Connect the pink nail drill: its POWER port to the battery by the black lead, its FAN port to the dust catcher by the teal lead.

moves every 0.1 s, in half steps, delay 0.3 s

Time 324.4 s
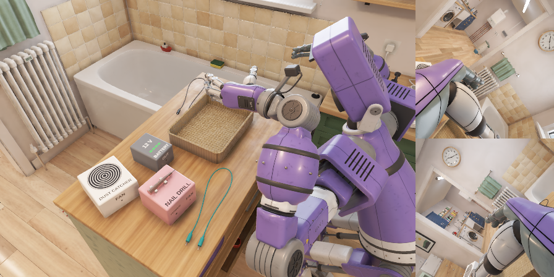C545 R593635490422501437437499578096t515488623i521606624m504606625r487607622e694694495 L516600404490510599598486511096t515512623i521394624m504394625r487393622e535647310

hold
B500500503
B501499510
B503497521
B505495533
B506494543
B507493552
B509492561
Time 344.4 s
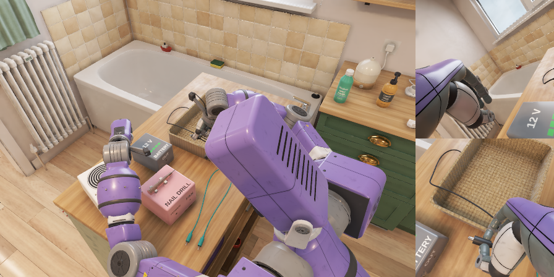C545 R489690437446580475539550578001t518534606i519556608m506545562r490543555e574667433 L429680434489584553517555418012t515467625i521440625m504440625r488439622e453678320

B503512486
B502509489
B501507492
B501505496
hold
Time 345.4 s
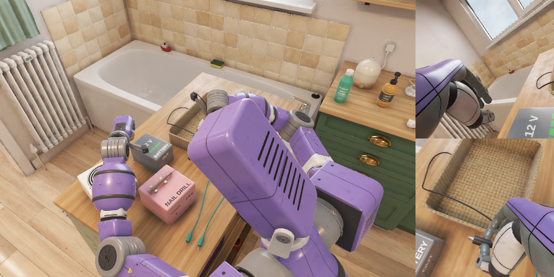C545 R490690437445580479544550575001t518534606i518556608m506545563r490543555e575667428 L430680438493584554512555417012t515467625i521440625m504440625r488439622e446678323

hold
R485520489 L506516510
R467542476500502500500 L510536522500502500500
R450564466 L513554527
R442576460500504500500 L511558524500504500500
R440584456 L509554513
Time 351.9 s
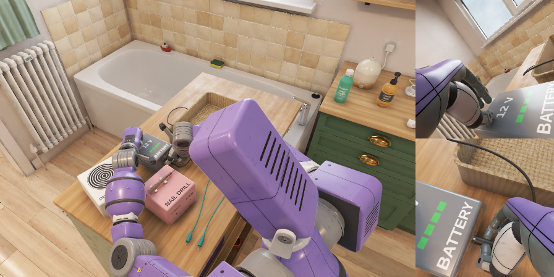C545 R461716431444580480546550573001t516535606i518556608m506545563r490543556e550678420 L433698443493583555509556417011t514466624i521440625m504440625r488439622e451687325

Lt504518503
R488498509
R496500501e501492504 L498518501t505518503
R505502496 L494518502
R505502496
R503502497
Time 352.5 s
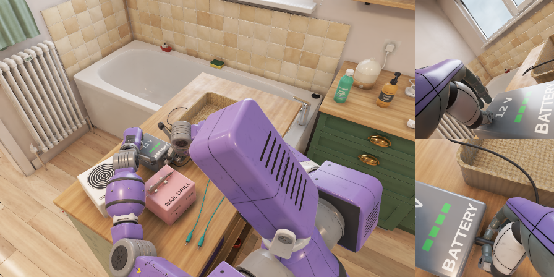C545 R461716431443580481546550573000t515536606i519556609m506545563r490543556e550678420 L434698443493583555509556418011t514466624i521440625m504440625r488439622e451687325

hold
Lt501517502
hold
R498500501
R497500503 Lt500516502
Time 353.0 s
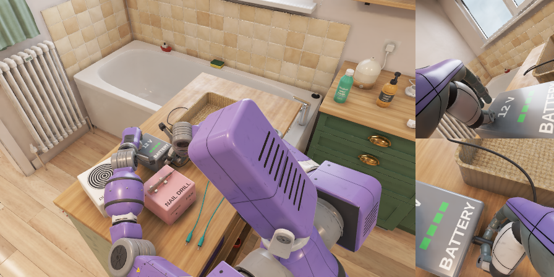C545 R461717431443580481546550573000t517535606i519556608m506545563r490543556e551678420 L433698443494583555509556417012t517467624i521440625m504440625r488439622e451687325

R493502505t502517489i503483488
R492502507t502513493i503487492m500500499r500501499 L503518501
R492498507i502487492 Lt500516503
R492494507t503515492i503485491 L502518499
R490494506t504517491i504484489 L504518499
R486496508t504518489i503482487m500500501
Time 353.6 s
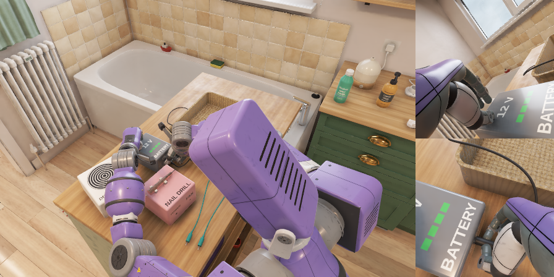C545 R461717431444580480546550573001t515535606i518556608m506545562r490544555e550677420 L433698443494583555509556417012t515467624i521440625m504440625r488439622e451687325

R486498508t505519489i504481487 L502518499t502516503
R486500508 Lt503516503
R487498509
R488496509 Lt504517503
R494498502 L496518501
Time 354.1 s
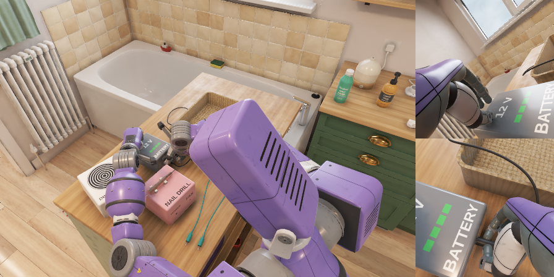C545 R460716431444580481546550573000t513536605i518557609m506545563r490544555e549677419 L434698443493583555509556417010t513465624i521440625m504440625r488439622e451687325

R503502497 L495518504t505517502
R503502497 L495518504t504517502
hold
Rt505517490i504483488
Ri504482487
Rt505519489i504481487 Lt501515503
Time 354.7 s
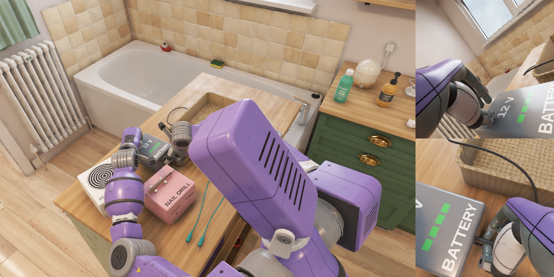C545 R460716431443580481546550573000t514536606i518556609m506545563r490544555e550678420 L433698443494583555509556417012t517467624i521440625m504440625r488439622e451687326

R496500501 Lt500515503
R494500502
R491500505 L503520501t500514502
R488498507 L502520499
R485496510 L504520499
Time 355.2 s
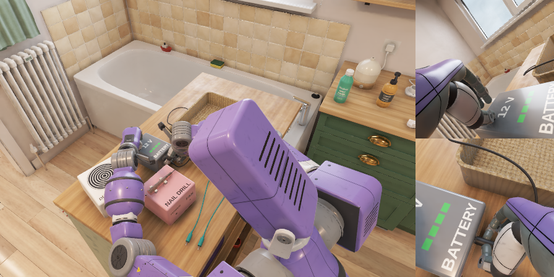C545 R460716431444580480546550573000t515536606i519557609m506545563r490544555e550678420 L433698443494583555509555417012t516467624i521440625m504440625r488439622e451687326

R483496511
R483494511 L502516499
L502516499
hold
R490498506
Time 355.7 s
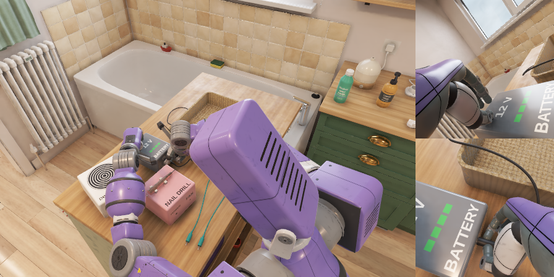C545 R460716432444581480546550573000t513536605i518557609m506545563r490544555e548677419 L434698443493583555509556417011t514466624i521440625m504440625r488439622e451687325

R498500501 L497518503t503515503
R504502494 L493518505
R504502494
hold
Lt499513502
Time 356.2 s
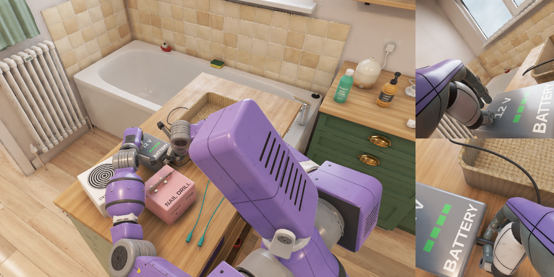C545 R460716431443580481546550573000t515536606i519557609m506545563r490544555e549678420 L433698443494583555509556417012t517467624i521440625m504440625r488439622e451687325

Lt498512502
hold
R494500502 Lt498512502
R491498505 Lt497511502
R491498505
Rt503514492i503485490
R496500501t502505498i501494497 Lt498511502
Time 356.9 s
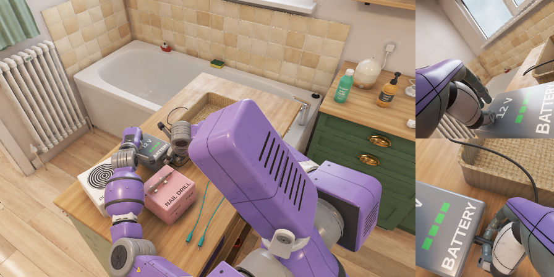C545 R460716431444580480546550573000t515536606i519557609m506545563r490544555e549678419 L433698443494583555509555417012t517467624i521440625m504440625r488439622e451687325

R500502500t501499500i501500500 L497516503
Rt501498500i500501500 L496492501
R500502500t501498500i500501500 L496470501t497510502
Rt500497501i499502500 L498468501
Rt500494501i499507499m500499502r500499502 Lt500495499
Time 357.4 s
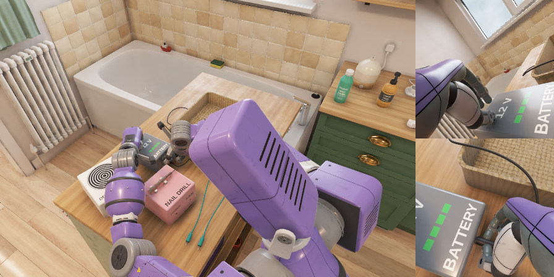C545 R460716431443580481546550573002t514535606i519558610m506545563r490544555e549678419 L433697443494584555509555417013t516468625i521440625m504440625r488439622e451686326

R500502500t501492501i499510498m500499505r500498506 Lt501491498
Rt502495500i499507498m500500506r500497506 L500500500t501491498
Rt502499499i500502499m500500506r500498507 Lt501495499
Ri500499500m500500505r500499505
R502500499t501501500m500499505
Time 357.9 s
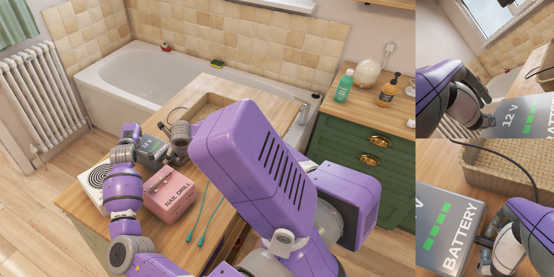C545 R460716431443580480546550573014t515527607i518567608m506544566r490542559e549678419 L433693443494584554510555417015t514470625i521440625m504440625r488439622e451684326

Rr500500502
R502500499
hold
hold
hold
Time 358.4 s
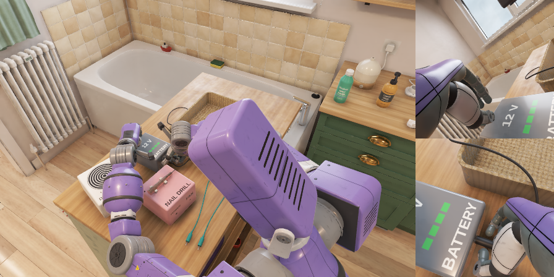C545 R460716431443580481546550573013t517527607i517567608m506544574r490540566e549678420 L433693443494584554510555417012t515467624i521440625m504440625r488439622e451684326

R512480504
R524456508e520476514
R532428511e524464517
R531410509e517454515
R526406507
R520416507
R510450505
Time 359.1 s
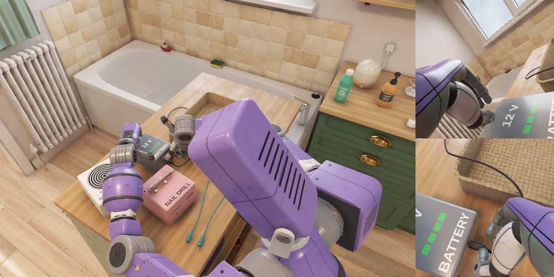C545 R465706433443580481546550573013t517527607i517567608m506544574r490540566e554672423 L433693443494584554510555417012t515467624i521440625m504440625r488439622e451684326

hold
hold
hold
hold
hold
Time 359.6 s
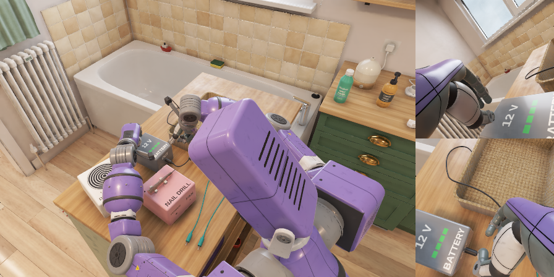C545 R469692434443580481546550573013t517527607i517567608m506544574r490540566e554666424 L433693443494584554510555417012t515467624i521440625m504440625r488439622e451684326

B500499502
B499496504
B499493507
B498490510
B498488514
B497485517
B497482520
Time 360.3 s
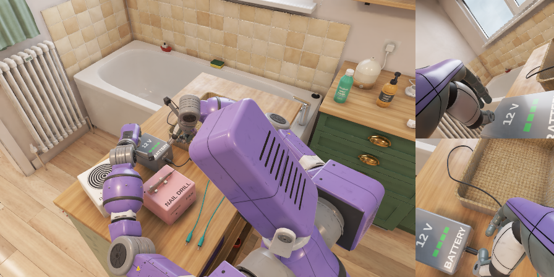C545 R468692434444580480545550574013t517527607i517567608m506544574r490540566e554666425 L433693442493584554511555417012t515467624i521440625m504440625r488439622e452684325

B496479522
B496477525
B496474528
B496472530
R500500500 B495470532
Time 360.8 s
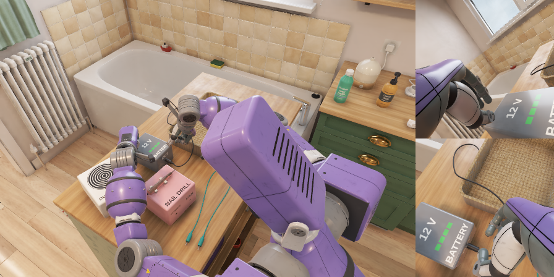C545 R467692432445580476540550577013t517527607i517567608m506544574r490540566e553666429 L431693438489584554516555418012t515467624i521440625m504440625r488439622e459684323

B495468535
B495467537
B495465539
B494463540
B494462541
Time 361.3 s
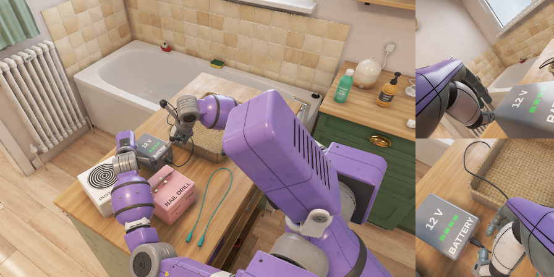C545 R465692430448580470531550581013t517527607i517567608m506544574r490540566e551666437 L428693432483584552526555420012t515467624i521440625m504440625r488439622e470684320

B494460543
B494461543
B494459545
B494458546
B494458546
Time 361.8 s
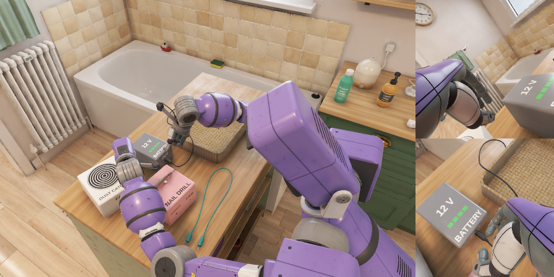C545 R463692426453580463518550585013t517527607i517567608m506544574r490540566e546666446 L426693423476584549537555425012t515467624i521440625m504440625r488439622e484684318

B494458545
B494458546
B494457547
B494458546
B494458546
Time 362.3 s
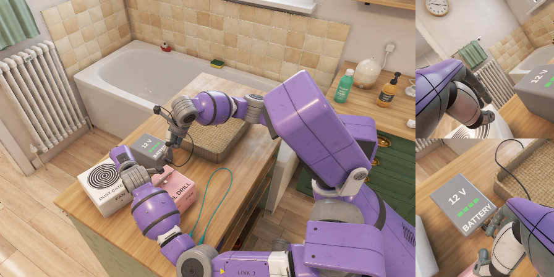C545 R460692421460580456504550586013t517527607i517567608m506544574r490540566e540666455 L425693412468584544549555432012t515467624i521440625m504440625r488439622e499684319

B494459544
B494460543
B494463541
B494464540
B495465538
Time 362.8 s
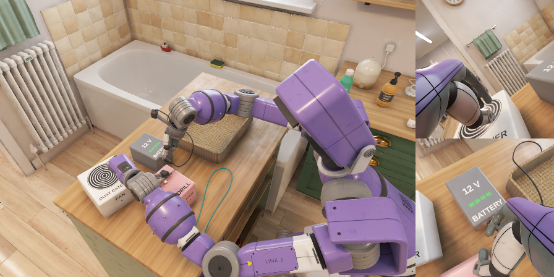C545 R459692417468580450490550586013t517527607i517567608m506544574r490540566e532666463 L426693402461584539559555441012t515467624i521440625m504440625r488439622e514684322

B495466537
B495468536
B495470532
B496472530
B496475527
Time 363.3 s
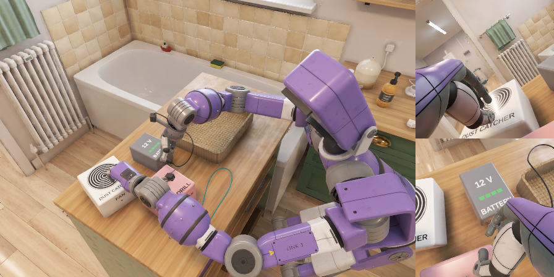C545 R459692413475580445478550584013t517527607i517567608m506544574r490540566e525666469 L428693394456584533567555450012t515467624i521440625m504440625r488439622e526684326

B496478525
B496480522
B497482520
B498485517
B498487514
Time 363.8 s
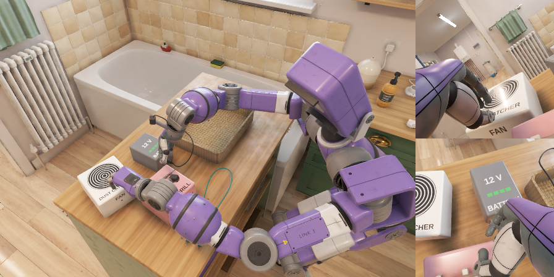C545 R459692410481580443470550581013t517527607i517567608m506544574r490540566e519666472 L430693387453584528572555457012t515467624i521440625m504440625r488439622e535684331

B498490511
B499493507
B499496504
hold
hold
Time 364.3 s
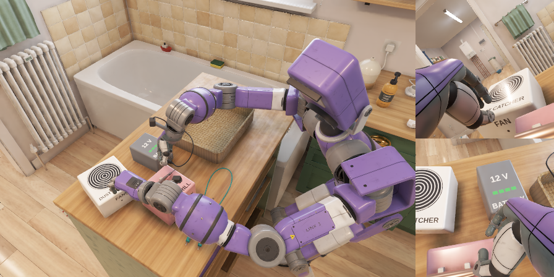C545 R459692408484580442465550579013t517527607i517567608m506544574r490540566e516666473 L432693384452584526574555461012t515467624i521440625m504440625r488439622e538684333

hold
hold
R504504533504488500500
R510506565509476501500
R513506589511468500500
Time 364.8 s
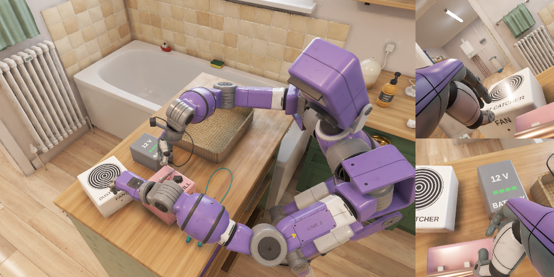C545 R459692408484580442465550579013t517527607i517567608m506544574r490540566e516666473 L432693384452584525574555461012t515467624i521440625m504440625r488439622e539684333

R513508596511464502500
R514508597511462502500
R515508595511464502500e545494577
R514508597512464504500
R514508597513462506500
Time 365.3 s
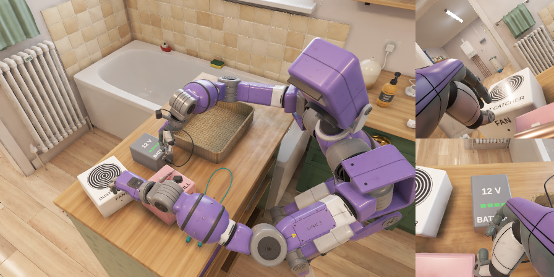C545 R462694427496585447446543572013t517527607i517567608m506544574r490540566e523668492 L432693384452584525574555461012t515467624i521440625m504440625r488439622e539684333

R515510599513462506500
R513508596511464506500
R514508597511464506500
R513508596509464507500
R514508597509462507500
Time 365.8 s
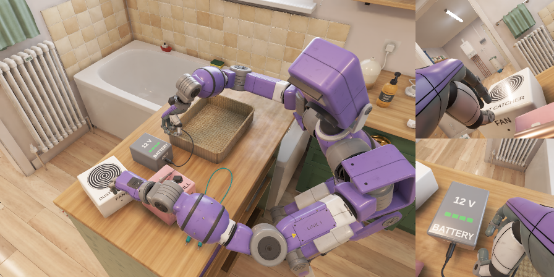C545 R466696453508590457423533554013t517527607i517567608m506544574r490540566e537667510 L432693384452584525574555461012t515467624i521440625m504440625r488439622e539684333

R515508599510462509500
R515508599509462512500
R514510597508462510500
R515508595506464510500
R515508595506464510500
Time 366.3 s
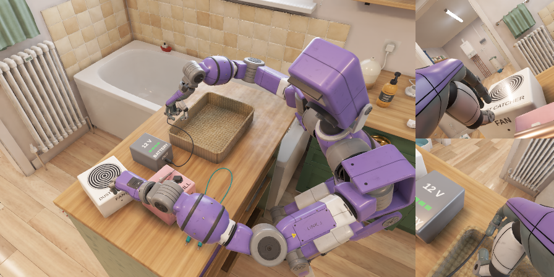C545 R469698478514594469407523528013t517527607i517567608m506544574r490540566e553665522 L432693384452584525574555461012t515467624i521440625m504440625r488439622e539684333

R515508595505464513500
R513510596505462513500
R513514596504464511500
R514522591502464512500
R511542573503462514500
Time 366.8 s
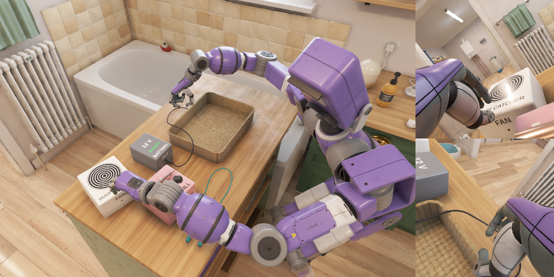C545 R473700504512597478401512497013t517527607i517567608m506544574r490540566e564662527 L432693384452584525574555461012t515467624i521440625m504440625r488439622e539684333

R509562550503464514500
R503572525502474510500
R501564508500484504500
R500542500501492502500
R500514500
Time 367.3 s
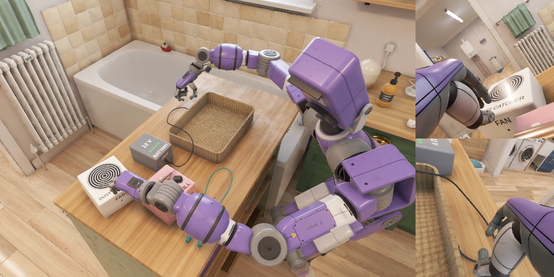C545 R475711523507598483406501466013t517527607i517567608m506544574r490540566e565664528 L432693384452584525574555461012t515467624i521440625m504440625r488439622e539684333

hold
R500500500
R500504500
R500522500
R500540500
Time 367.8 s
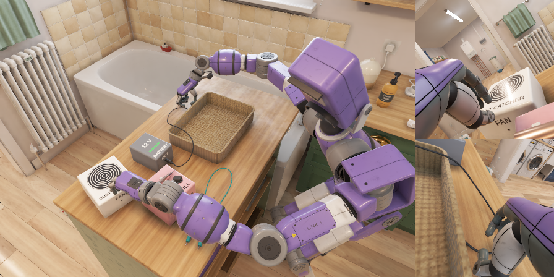C545 R475718523507598484408500461013t517527607i517567608m506544574r490540566e564665527 L432693384452584525574555461012t515467624i521440625m504440625r488439622e539684333

R500542500
R500530500
R500514500
hold
Rt500504500i500495500
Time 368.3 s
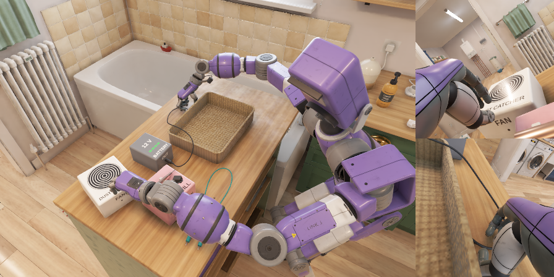C545 R475725523507598484408500461013t517527607i517567608m506544574r490540566e564667527 L432693384452584525574555461012t515467624i521440625m504440625r488439622e539684333

hold
Ri500495500
Rt500503500i501495500
Ri501495500
Ri501495500
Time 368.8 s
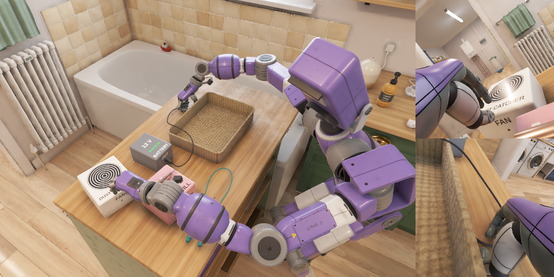C545 R475725523506599484408500462008t517530606i518563608m506544574r490540566e564668527 L432693384452584525574555461012t515467624i521440625m504440625r488439622e539684333

Rt500503500i500495500
Rt500503501i500496501
Rt500504501i500496501
Ri501496500
Rt500503500
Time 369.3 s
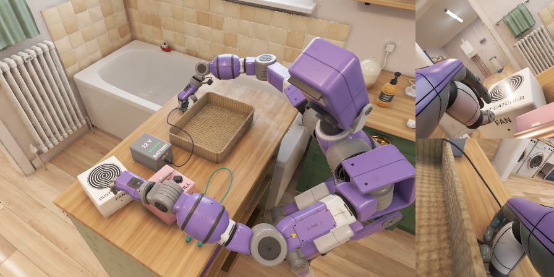C545 R475726523506599484408500462001t518534606i519556607m506544574r490540566e564668527 L432693384452584525574555461012t515467624i521440625m504440625r488439622e539684333

Rt500503500
Rt500503500i500496499
Rt500504500
hold
Rt500503499
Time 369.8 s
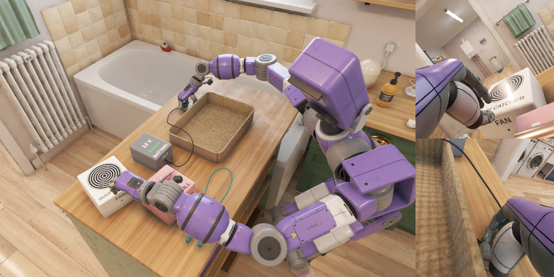C545 R475725523506599484408500462000t518538606i519552608m506544574r490540566e564668527 L432693384452584525574555461012t515467624i521440625m504440625r488439622e539684333

Rt500506497i501494496m500500497r500500497
Rt501508495i502492494
Rm500500497r500500497
Ri502492495m500500497r500500497
Rm500500497
Rm500500497r500500497
Rm500500497r500501497
R496496501m500500497
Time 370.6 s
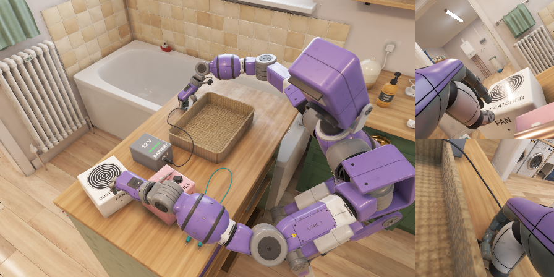C545 R475726523506599484408500462000t518538606i519551608m507544569r490541561e564668527 L432693384452584525574555461012t515467624i521440625m504440625r488439622e539684333

R487484505500502500500m500500497r500501497
R480478510500510500500m500500497r500501498
R478482510497522499500t500506497i501494497m500501498
R478490509497532499500t500504498i501496498r500501499
R475496507498536501500r500501500
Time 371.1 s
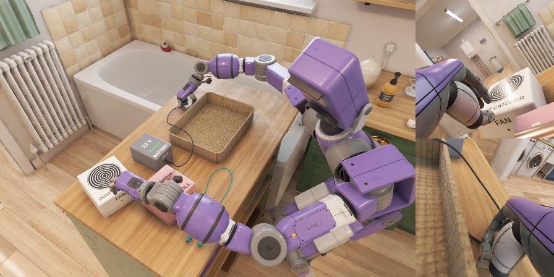C545 R472723524506598484407500464000t518538606i519551608m507544564r490542557e562668526 L432693384452584525574555461012t515467624i521440625m504440625r488439622e539684333

R475498507498534501500m500500501r500500501
R476500509498534501500
R476502509500534500500
R476504509500536500500m500500501r500500501
R481508505498536501500
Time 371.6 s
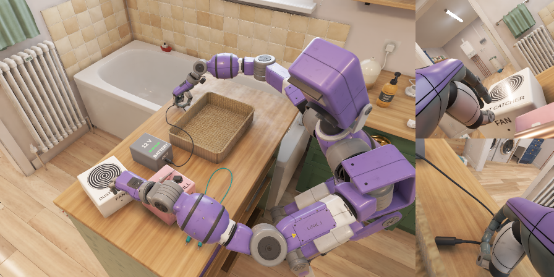C545 R466722526501598480400500493000t518538607i520551608m507545564r490543557e562668526 L432693384452584525574555461012t515467624i521440625m504440625r488439622e539684333

R486516503498536501500
R494516502498526501500
R498510501500514500500
hold
hold
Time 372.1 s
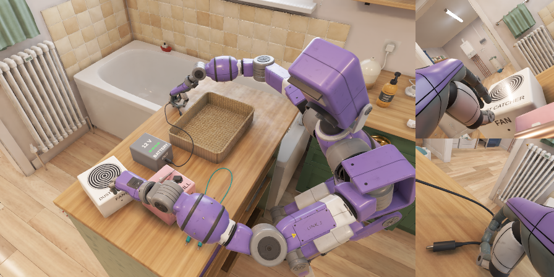C545 R462724527495598479403500523000t518538607i520551608m507545565r490543558e561668526 L432693384452584525574555461012t515467624i521440625m504440625r488439622e539684333

hold
hold
hold
Rt500503499i500498498m500500501r500499501
Rt500496499i499506499m500499504r500498504
Rt500490501i498515499m500499508r500498507
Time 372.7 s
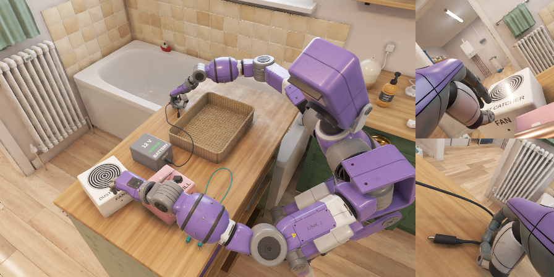C545 R461725527495598480403500525000t518538607i520551608m507545565r490543558e561668526 L432693384452584525574555461012t515467624i521440625m504440625r488439622e539684333

Rt500487501i498517500r500499507
Rm499500505
Rt499495500
Ri499503500
hold
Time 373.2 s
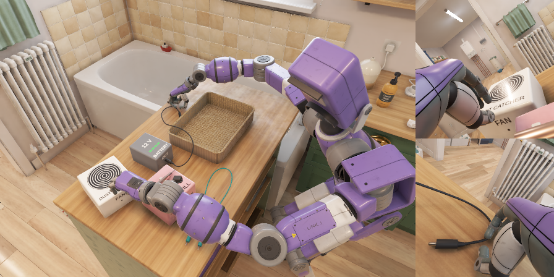C545 R462725527495598480403500525013t518527607i518566607m507543573r490540565e561668526 L432693384452584525574555461012t515467624i521440625m504440625r488439622e539684333

R500494500
R500482500
R500470494496494501500t500501499
R501466480490482502500t500504499i500497500m500500499r500500499
R502474467485472501500t500503499i500498500m501500500r500499500
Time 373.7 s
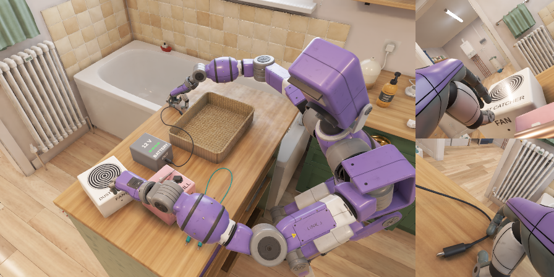C545 R462724527495598480403500525018t517524607i517570607m506544574r490540566e562668526 L432693384452584525574555461012t515467624i521440625m504440625r488439622e539684333

R502484456484466502500t500501500i500499500
R503496452484466502500t501503499i501497499m500500499r500500499
R504498449484468502500t500498500i500499500m500500501r500501500
R502500461487476501500t500501499i500496499m500500499r500501499
R501500480494488500500t500499501i500500501m500500501r500500501
